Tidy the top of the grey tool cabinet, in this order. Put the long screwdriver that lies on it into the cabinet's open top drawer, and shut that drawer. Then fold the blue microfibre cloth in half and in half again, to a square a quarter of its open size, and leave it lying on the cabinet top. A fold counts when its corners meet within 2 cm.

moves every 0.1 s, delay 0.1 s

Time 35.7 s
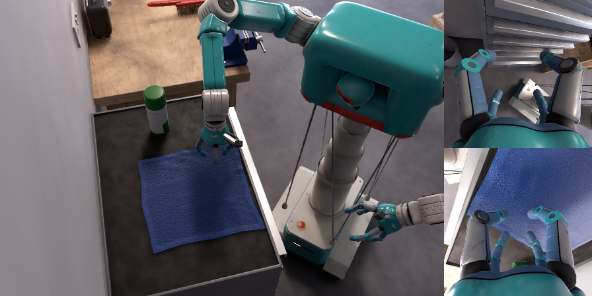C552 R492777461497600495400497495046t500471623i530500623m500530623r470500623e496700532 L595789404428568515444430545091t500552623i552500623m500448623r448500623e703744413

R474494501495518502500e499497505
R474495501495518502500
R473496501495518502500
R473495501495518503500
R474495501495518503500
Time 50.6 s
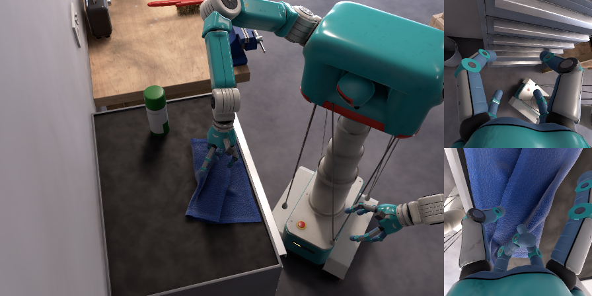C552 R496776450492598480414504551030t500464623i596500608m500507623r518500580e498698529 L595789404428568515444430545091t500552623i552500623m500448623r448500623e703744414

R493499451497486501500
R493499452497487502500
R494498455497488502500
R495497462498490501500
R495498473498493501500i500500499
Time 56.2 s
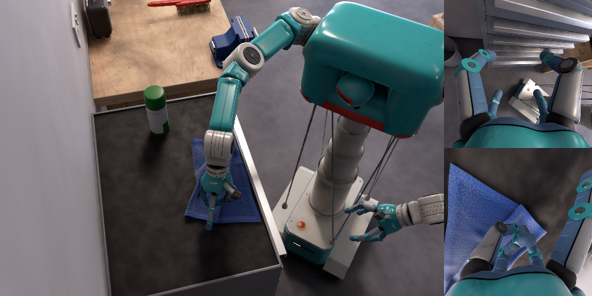C552 R496774414497597474401501515000t500506613i597500607m500512625r518500580e515719498 L595789404428568515444430545091t500552623i552500623m500448623r448500623e703744413

R525483496503488500500
R516493498
R505497500
hold
R499498501
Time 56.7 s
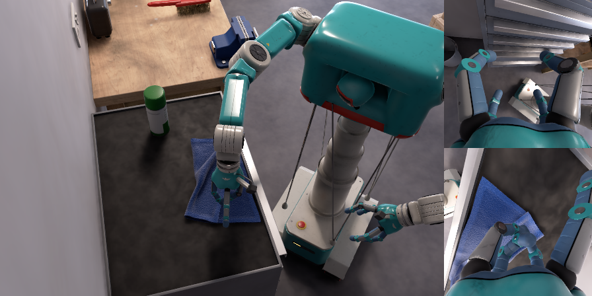C552 R502770413499597477400500505000t500507613i597500607m500512625r518500580e518717496 L595789404428568515444430545091t500552623i552500623m500448623r448500623e703744413

R493496502499504500500
R490495503499507499500
R502497501500499500500
R520501497502490501500
R529505495503487501500
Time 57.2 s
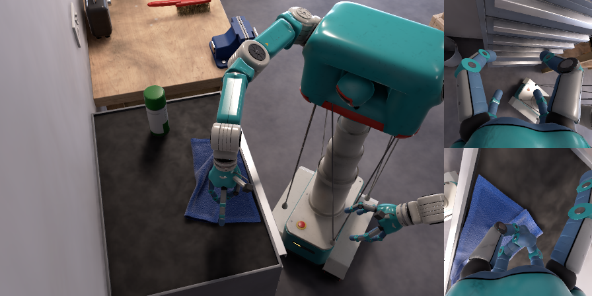C552 R502769413499597477400500505000t500507612i597500607m500512625r518500580e517717497 L595789404428568515444430545091t500552623i552500623m500448623r448500623e703744413

R528508496503488500500
R524511498502491500500
R521513498501494500500
R520515497501494500500
R519516497501494500500
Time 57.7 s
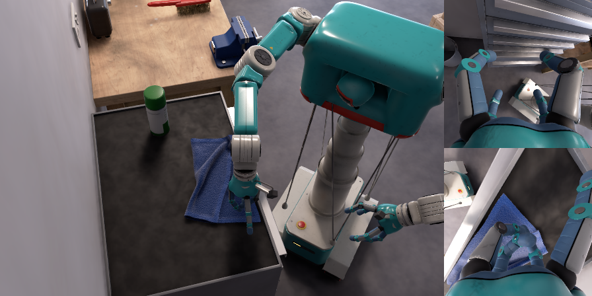C552 R515775411503598481401500488000t500507612i597500607m500512625r518500580e521720493 L595789404428568515444430545091t500552623i552500623m500448623r448500623e703744413

R516514498501495500500
R514511499501496500500
R508506500
R503501500
hold
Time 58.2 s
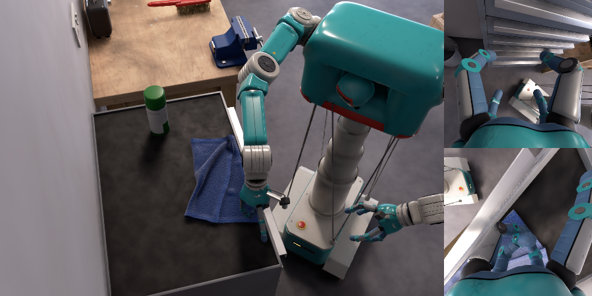C552 R522782409504598483402500480000t500507612i597500607m500512625r518500580e524723491 L595789404428568515444430545091t500552623i552500623m500448623r448500623e703744413

hold
Rt500495504
Rt500492503
Rt500492502
Rt500492502
Rt500492502
Rt500492501
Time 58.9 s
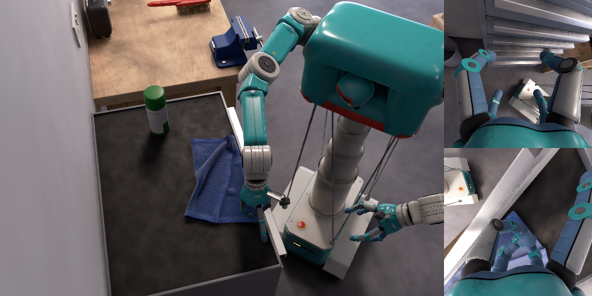C552 R522782409504598483402500480000t500499615i597500607m500508624r518500580e525724491 L595789404428568515444430545091t500552623i552500623m500448623r448500623e703744413

Rt500492501
Rt500491501
Rt500490502
Rt500492500
Rt500492500
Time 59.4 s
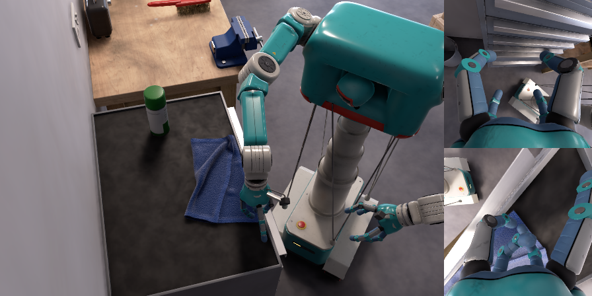C552 R522782409504598483402500480007t500486617i597500607m500507623r518500580e525724491 L595789404428568515444430545091t500552623i552500623m500448623r448500623e703744413

Rt500492500
R499498501t500492500
R491498503499503501500t500491500
R482498504498507501500t500491500e491495505
R475498505497510500500
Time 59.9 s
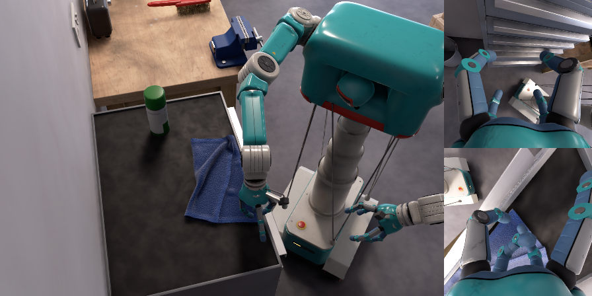C552 R520782410503598482402500482019t500474617i597500607m500507623r518500580e523723491 L595789404428568516444430545091t500552623i552500623m500448623r448500623e703744413

R473498505496511500500t500495501
R471499505496511500500t500491505
R471499505497511500500
R472498505497511500500t500493504
R472497505497511500500t500496502
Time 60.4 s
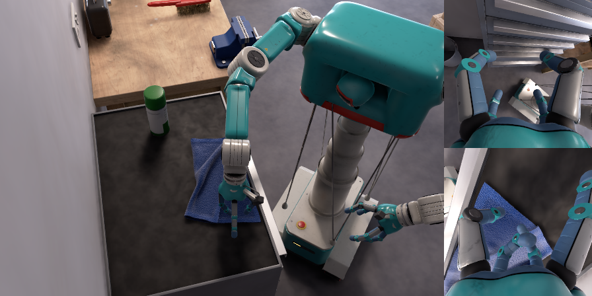C552 R505782412499597476400499502031t500462621i597500607m500507623r518500580e516722496 L595789404428568515444430545091t500552623i552500623m500448623r448500623e703744413

R473498505496511500500t500498501
R475500505497510501500
R484506504498507501500
R492509502
R497506501
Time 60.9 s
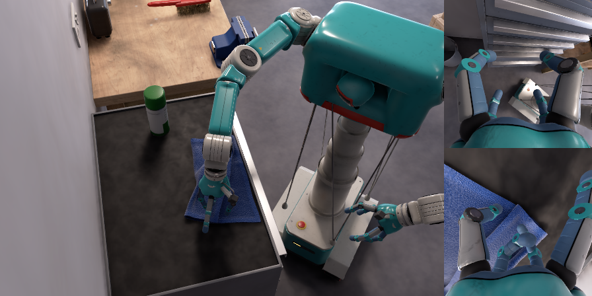C552 R492783414493596472402499521035t500459623i597500607m500507623r518500580e512724499 L595789404428568515444430545091t500552623i552500623m500448623r448500623e703744413

R500501501500500500500
hold
R501498501
hold
R501500500500500502500
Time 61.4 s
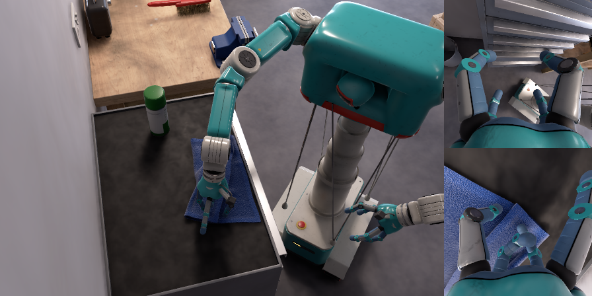C552 R491785414493596472402499521035t500459623i597500607m500507623r518500580e511725499 L595789404428568515444430545091t500552623i552500623m500448623r448500623e703744413

R501502500501500504500
R501504501e503499498
R501504501e502499500
R501504501
R500498501
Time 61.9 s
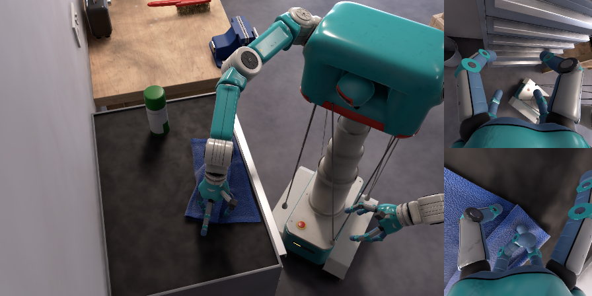C552 R491787414490596472402496521035t500459623i597500607m500507623r518500580e512724499 L595789404428568515444430545091t500552623i552500623m500448623r448500623e703744414

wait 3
R501499501
hold
Rt500502500
Rt500511501
Rt500508503
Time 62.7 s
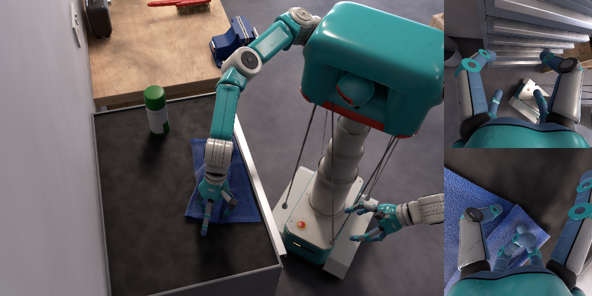C552 R491787414490596472402496521034t500459623i597500607m500506623r518500580e512725498 L595789404428568515444430545091t500552623i552500623m500448623r448500623e703744414

Rt500510501
Rt500512500
Rt500515498
Rt500514498
Rt500514497
